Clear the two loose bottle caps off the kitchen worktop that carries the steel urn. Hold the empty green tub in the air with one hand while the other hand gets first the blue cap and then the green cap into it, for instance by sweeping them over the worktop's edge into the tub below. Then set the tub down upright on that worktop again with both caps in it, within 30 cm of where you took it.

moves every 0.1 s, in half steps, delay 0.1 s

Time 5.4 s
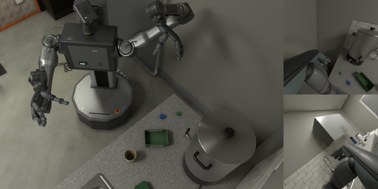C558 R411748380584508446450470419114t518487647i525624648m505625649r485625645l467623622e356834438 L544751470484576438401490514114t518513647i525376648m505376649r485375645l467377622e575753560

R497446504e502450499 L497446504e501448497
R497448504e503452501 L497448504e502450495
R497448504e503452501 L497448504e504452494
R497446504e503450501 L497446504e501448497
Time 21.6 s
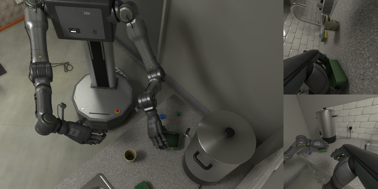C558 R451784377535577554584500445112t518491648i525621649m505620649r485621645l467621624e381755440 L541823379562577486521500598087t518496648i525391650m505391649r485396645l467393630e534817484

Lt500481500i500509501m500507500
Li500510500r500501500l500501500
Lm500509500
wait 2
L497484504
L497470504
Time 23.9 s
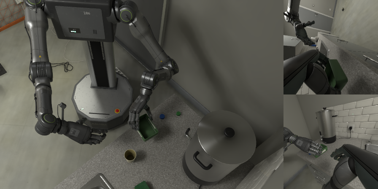C558 R451784377535577554584500445112t518491648i525621649m505620649r485621645l467621624e381755440 L509804395529576442589500545085t518494648i525392649m504392649r485396645l467394630e554808493

L436480519501548502500
L436480519501548502500
L435480517501550502500
L435480517501550502500
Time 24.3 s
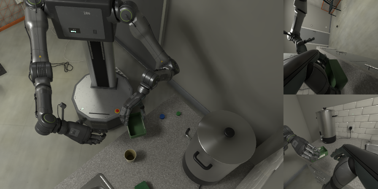C558 R451784377535577554584500445112t518491648i525621649m505620649r485621645l467621624e381755440 L498801397512576437598500518085t518494648i525392649m504392649r485396645l467394630e554806489

L435480517500548500500
L435478517498548501500
L435478517500548500500
L437478516501548502500
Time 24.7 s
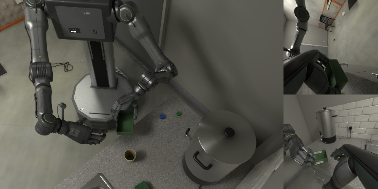C558 R451784377535577554584500445112t518491648i525621649m505620649r485621645l467621624e381755440 L486798400493576435599500489085t518494648i525392649m504392649r485396645l467394630e550806483

L437480516501548502500
L437480516500548500500
L439480515500546500500
L442480514500544500500
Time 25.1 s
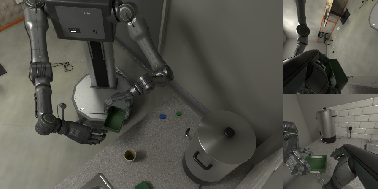C558 R451784377535577554584500445112t518491648i525621649m505620649r485621645l467621624e381755440 L475795402475576440592500462085t518494648i525392649m504392649r485396645l467394630e542805475

L452484511500536500500
L463488511500526500500
L477492508500516500500
L489494505
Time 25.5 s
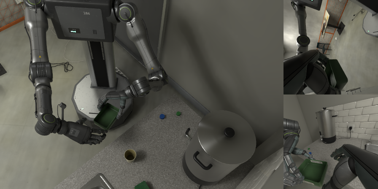C558 R451784377535577554584500445112t518491648i525621649m505620649r485621645l467621624e381755440 L468793404465576445584500446085t518494648i525392649m504392649r485396645l467394630e535805469

hold
hold
hold
hold
R501504517
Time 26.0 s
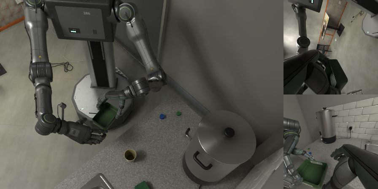C558 R451784377535577554584500445112t518491648i525621649m505620649r485621645l467621624e381755440 L467793404464576446583500445085t518494648i525392649m504392649r485396645l467394630e535805469

R509514529 L497498504
R519526546502500499500
R524532555502498499500t500502500i500498500m500498500r500498500l500501499
R526534556t500503500m500499500r500496500l500499501
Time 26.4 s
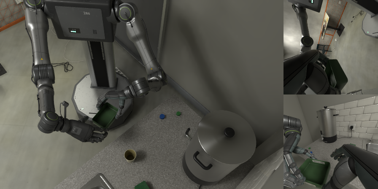C558 R454788383536576554584500445111t518491648i525620649m505620649r485621645l467621623e381767443 L467793404464576446583500445085t518494648i525392649m504392649r485396645l467394630e535805469

R523532549502498499500t500506501i500497501m500498500r500496500l500496502
R518524538t500501500i500499500r500499500l500501500
R510516526t500502500i500499500r500499500l500501500
R505508515t500508501i500496500m500498500l500498501
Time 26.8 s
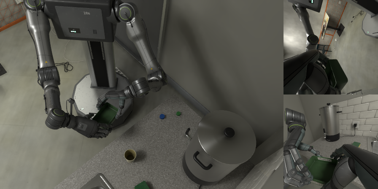C558 R457792390535576554584500446105t518495648i525617649m505618649r485617645l466621624e384776447 L467793404464576446583500445085t518494648i525392649m504392649r485396645l467394630e535805469

Rt500500499i500499500l500499500
Rt500504500i500497500m500498500l500499500
Rt500497499i500500499r500498500l500498501
Rt500502500i500496500m500495500r500495500l500496502
Rt500504500i500494500m500492500r500492500l500495502
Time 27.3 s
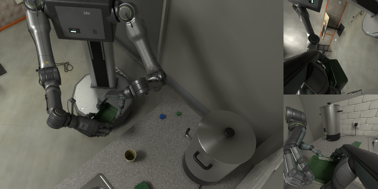C558 R458793390535576555584500446098t518499648i525614649m505616649r485616645l467613627e384777448 L467793404464576446583500445085t518494648i525392649m504392649r485396645l467394630e535805469

Rm500490500r500495500
Rt500504500i500496500m500495500r500495500l500496501
Rt500504500i500501500m500501500r500495500l500497501
Rt500503500i500498500m500499500r500494500l500498501
